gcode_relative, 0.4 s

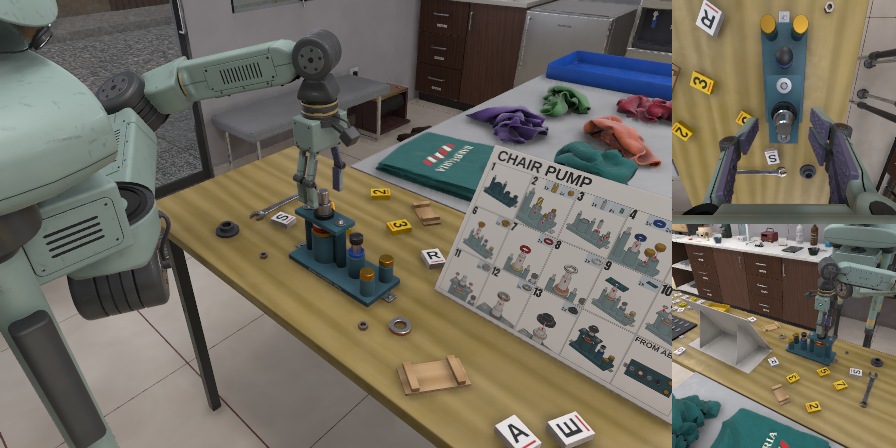R 612 8 169, 0 0 -100, -100 0 0, 64. Base. Camera 83 -575 598, 58 61 -54, 71 -70 -2

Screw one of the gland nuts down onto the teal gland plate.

G91 G1 X-6.6 Y-12.5 Z25.4 A-0.1 B-0.1 C7.3 S64.5
